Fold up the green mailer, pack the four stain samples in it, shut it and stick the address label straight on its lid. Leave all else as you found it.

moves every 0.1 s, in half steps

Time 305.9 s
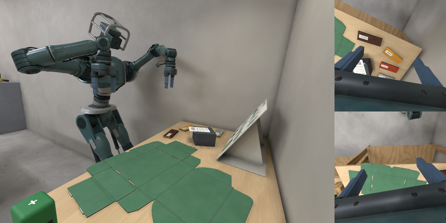C512 R424524437500600501530499595110e356494416 L501518517500600500530500595110e471450585

hold
B501499499
B503495496
B507491492
B510486487
B513481483
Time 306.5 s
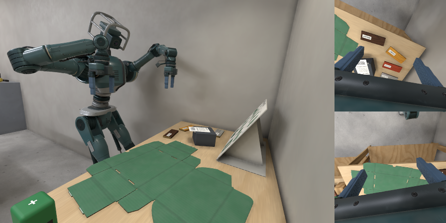C512 R423524432500600500533499595110e354494413 L501518511500600500532500595110e473450579

B516476479
B519472476
B521469473
B522467471
B524465469
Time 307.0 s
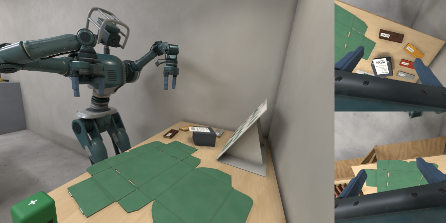C512 R417524412500600501541499591110e347494399 L502518483500600500540500592110e480450553

B525462467
B526461465
B526460464
B526460465
B526461466
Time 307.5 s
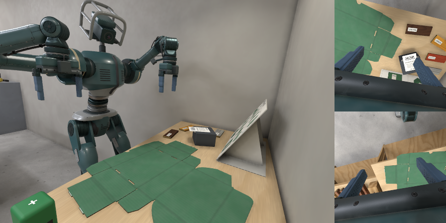C512 R405524384500600501552499585110e334494380 L498518444500600500551500586110e485450517

B525462467
B524464468
B523466470
B521470473
B518473477
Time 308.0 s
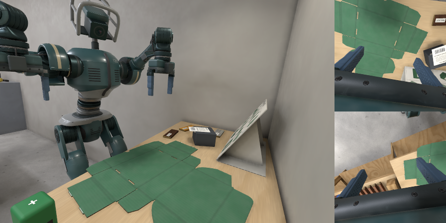C512 R392524361501600501561499579110e321494365 L491518410500600500561500579110e486450484

B515477480
B513482483
B510486487
B507491492
B503495496
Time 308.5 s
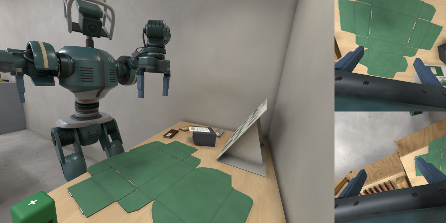C512 R385524350501600501566499575110e314494358 L486519393500600500565500576110e486450467

hold
hold
hold
hold
hold
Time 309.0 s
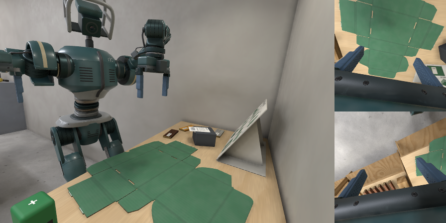C512 R384524350500600500566499575110e313494358 L486518393500600500565500576110e485450467

R500504500e500504500 L500504500
R500516500e500516500 L500516500e500516500
R500532500e500532500 L500532500e500532500
R500544500e498540502 L500546500e500542500
R500554500e493536505 L500554500e502548498
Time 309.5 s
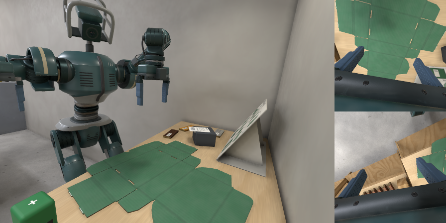C512 R384532350500600501566499575110e313499358 L486526393500600500565500576110e486456467

R500552500e494536503 L500552500e502546498
R500546500e498540502 L500546500e502544500
R500540500e500544500 L500542500e500542500
R498540500e500544500 L500538500e500542500
R500542500e500544500 L500540500e500542500
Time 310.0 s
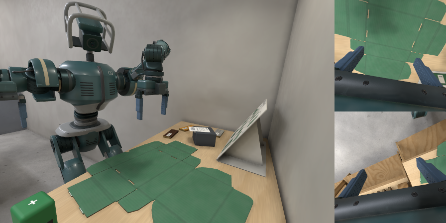C512 R384544350500600500566499575110e312510359 L486538393500600500565500576110e486468467

R500542500e500542500 L500540500e500542500
R500542500e500542500 L500542500e500542500
R500540500e500542500 L500542500e500542500
R500534500e502546498 L500536500e498540500
R500524500e507544495 L500522500e496532502
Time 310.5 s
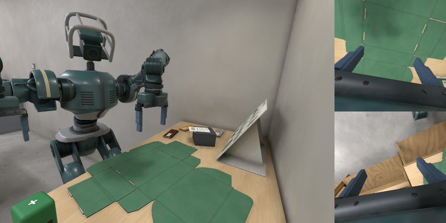C512 R384554350500600500566499575110e313521358 L486548393500600500565500576110e486479467

hold
L500500500
hold
hold
hold
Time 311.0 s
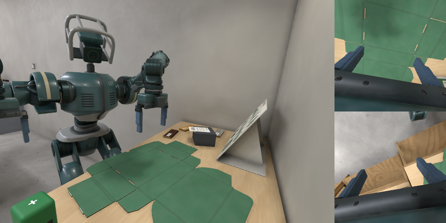C512 R384554350500600500566499575110e313524358 L486548393500600500565500576110e486481467

R523512514500500500460 L507518537500500500460
R546526526500500500460 L515534572500500500460
R559532534500500500460e566560462 L522540590500500500460
R557532533500500500460e561536469 L518538590500500500460e543504578
R555532533498500500460e559524473 L516538590500500500460e545514580
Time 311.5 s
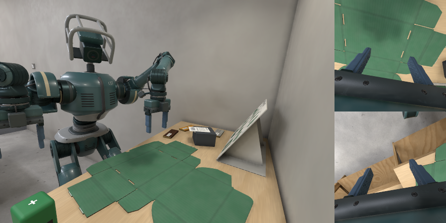C512 R396561357500600501566499575076e326535351 L490557412501600499565500576078e493479482

R557534535500500500460e558518477 L518542588500500500460e545528580
R557532535500498500460e558512479 L520542590502500500460e541532582
R557532533500500500460e558506481 L520540590502500500460e538542586
R557532533500500498460e558502483 L520538590502500500460e536550590
R557532533500500498460e556498485 L518540588500500500460e530554591
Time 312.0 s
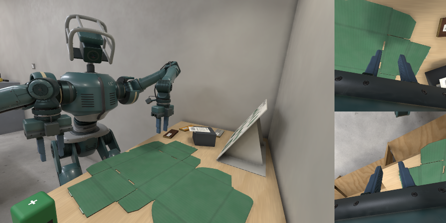C512 R410569365500600500566500575036e341538345 L494567433500600500565500576037e504489504

R557532535500500500465e559494487 L518540590500500500463e522556592
R555532533e563500492 L518540590e513560594
R555532533 L520540588e505568593
R553530531 L519538582502500500500e496562588
R534518521 L511524553
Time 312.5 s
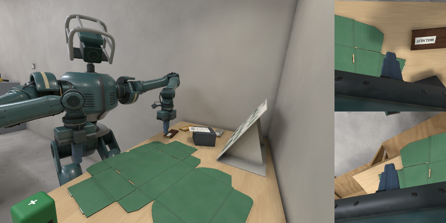C512 R426578374499600500566501575000e359540343 L499578458500600500566500576000e507505529

R511506507500498498500
L498500502
hold
R502504500 L500504498
R506526497500498500500 L493526491500498500500
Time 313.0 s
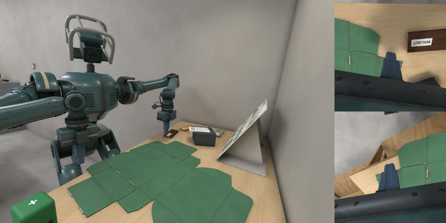C512 R426579375500600500565500576000e360541343 L499579459500600500566500576000e506507531

R511548495 L485548487500496500500
R510552499502498500500 L485554487e514526475
R508542505 L493544491e512528483
R506532505 L496532496
R504522504 L496522496
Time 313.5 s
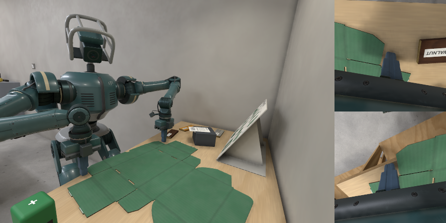C512 R429590375500600500564500577000e360545344 L497590456500600500564500577000e509511526

R502512502
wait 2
R502504502 L496506496
R506504505 L495504491
R509502511 L491504487
R511502513 L489504487
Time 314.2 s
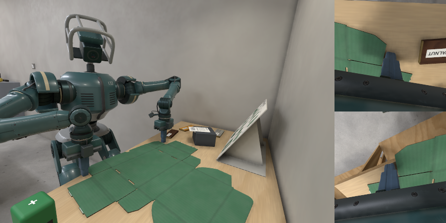C512 R429591375500600500564500577000e362546345 L496590455500600501564499577000e510511524

R507502509 L491504489
R504500504 L493502493
R506490505 L493490493
R505476507 L493478491
R509466511 L491466489
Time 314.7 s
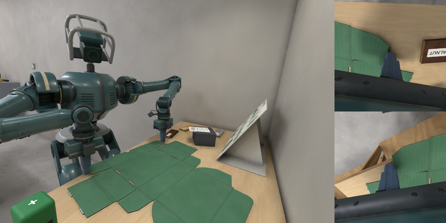C512 R430589376499600500565501576000e363545344 L495588454501600502564498577000e510510523

R511464515 L487462487
R513466515e520476496 L485466485
R513474515e513470493 L487474485
R502492504507498495500e484482495 L498492498493500505500
R489512489511498491500 L511512513489500509500
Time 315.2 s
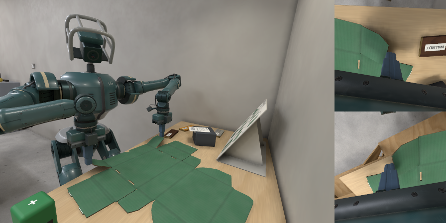C512 R431581378500600501564499577000e365540343 L494581453500600500564500577000e509508524

R484526482511500489500 L516526520487500511500
R488530483511500491500 L514530517489500509500
R493534491511500491500 L507534511489500509500
R498532498509500493500 L502534502491500507500
R505520507507500495500 L495522493491500507500
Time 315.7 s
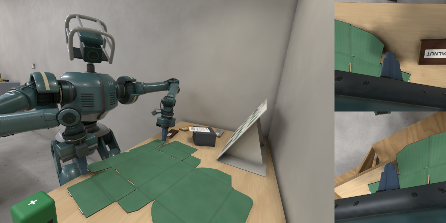C512 R429589375508599510564487576000e354543344 L497589456492599490564513576000e508515533

R513506513507500495500 L487506485493500505500
R513490515507500495500 L486490483493500505500
R511478515509500493500 L487478485493500505500e498488500
R512464519509500493500 L486464483491500507500
R518458524509498493500 L480458476489500507500
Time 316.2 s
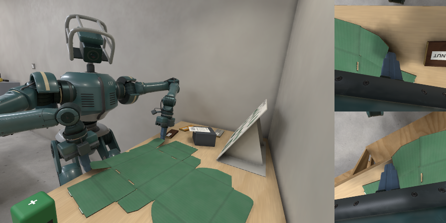C512 R431587377513598515563480575000e354543344 L495587453488598486563519575000e507514534

R525460532507498495500 L475458470
R531464539 L467462461496500504500
R536472545 L462470454
R538474546 L460474452
R542486550502500498500 L458486450498500502500
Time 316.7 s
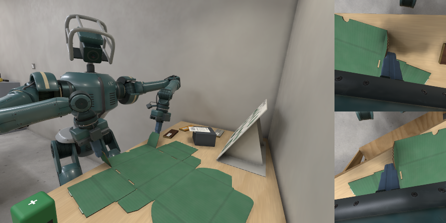C512 R439577387515597519562476574000e366542344 L486576443484597482563524574000e509509526

R544500550504500496500 L457500448496500504500e509484441
R542518550507500495500 L458518450493500505500e509494447
R536530547509500495500 L462530454491500507500e508506453
R529538537509500493500 L469538463491500507500
R522540526509500493500 L478540474491500507500
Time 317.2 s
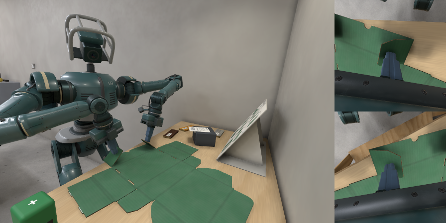C512 R449581399519595524561469573000e377546347 L476581431480595477561530573000e511509512

R513534515507500495500 L487534485493500505500
R507526509 L495526493
R502522504 L498522498
R500520502 L498520500
R500512500 L500512500
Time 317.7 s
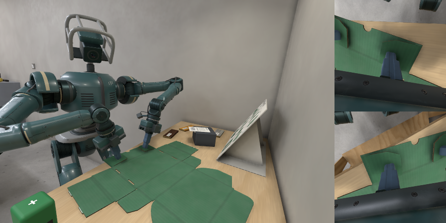C512 R451588402522594526560466572000e376550348 L474587429478594474561534572000e512513510

L500510500500500500500
L500510500
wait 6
R498504498 L500506500
R493480489498500504500 L507482509504500498500
R486452479493500505500 L516452518506500497500
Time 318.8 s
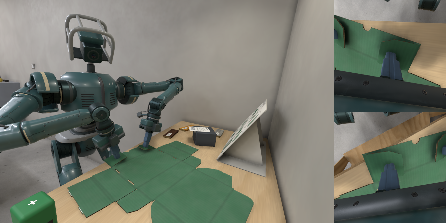C512 R450585400521594525561467572000e376550347 L475585430479595476561532572000e512512510

R486426475491500505500 L522426518507500493500
R493420471491500507500 L529420513509500493500e489456515
R508432453491500507500 L548432500509500493500
R524448432493500505500 L571448489507500495500
R541472407496500504500 L598472479504500496500
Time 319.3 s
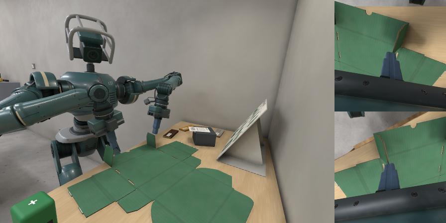C512 R452568388516597519562475574000e379539345 L488568431484597481562525574000e510504514

R550490390 L617490473
R551504380496500504500 L625506473504500496500e505510470
R549512378491500505500 L629514476509500495500e504506458
R543524377487500509500 L628526482513500489500
R537534377483500512500 L626536487518500484500
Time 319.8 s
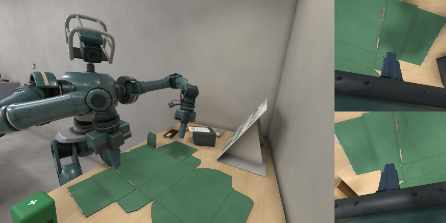C512 R463571356510599513563483576000e384535346 L521571425489599488563516576000e511507505

R533544377476500516500 L625546493520500480500
R529544386476500518500 L615546495522500482500
R517530427483500512500 L575530497515500487500
hold
hold
